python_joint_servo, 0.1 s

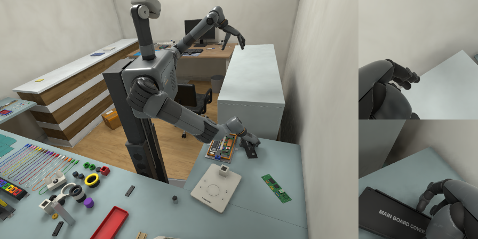R joints 55 6 -100 60 21 -55 104, 541 103 9, -3 1 -100, 100 -1 -3, 30, tips 16 15 111, 27 78 111, 6 45 63, -13 42 57. L joints -17 76 51 126 85 -91 21, 428 456 525, 0 0 -100, -100 0 0, 96, tips 17 13 122, 29 -106 123, 6 -107 125, -18 -107 121. Torso joints 791. Base. Camera 386 -788 877, -24 78 -58, 97 20 -12
right.servo_j([0.951, 0.105, -1.749, 1.049, 0.359, -0.963, 1.813])
right.gripper.move(0.030)
right.move_thumb(0.016, 0.015, 0.111)
right.move_index(0.027, 0.078, 0.111)
right.move_middle(0.006, 0.045, 0.063)
right.move_ring(-0.013, 0.042, 0.057)
left.servo_j([-0.297, 1.325, 0.885, 2.192, 1.476, -1.584, 0.364])
left.gripper.move(0.096)
left.move_thumb(0.017, 0.013, 0.122)
left.move_index(0.029, -0.106, 0.123)
left.move_middle(0.006, -0.107, 0.125)
left.move_ring(-0.018, -0.107, 0.121)
torso.move(0.791)
base.move(0.000, 0.000, 0.000)

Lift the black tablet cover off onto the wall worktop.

right.servo_j([0.946, 0.097, -1.752, 1.034, 0.355, -0.955, 1.814])
right.gripper.move(0.015)
right.move_thumb(0.020, 0.045, 0.099)
right.move_index(0.025, 0.050, 0.097)
right.move_middle(0.006, 0.045, 0.064)
right.move_ring(-0.013, 0.042, 0.058)
